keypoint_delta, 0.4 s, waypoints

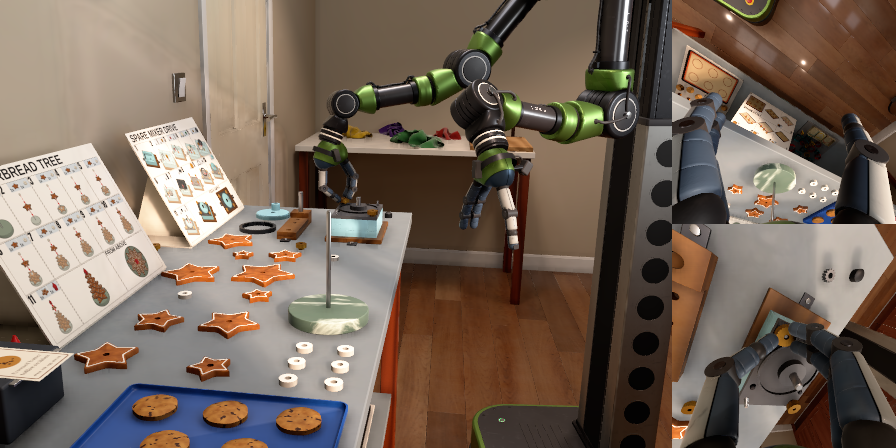R 19 364 1733, 28 95 13, 86 -31 41, 11, tips 0 -15 145, 12 13 147, -12 14 146. L 287 319 1207, 0 100 0, 35 0 -94, 126, tips 0 75 145, 12 -74 147, -12 -74 147. Base. Camera 1302, 0 25 97, 100 -1 0

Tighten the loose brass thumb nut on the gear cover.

R499500502509496502490503491t500508498i500495498m500494498 L500500500m500500500 B500500500
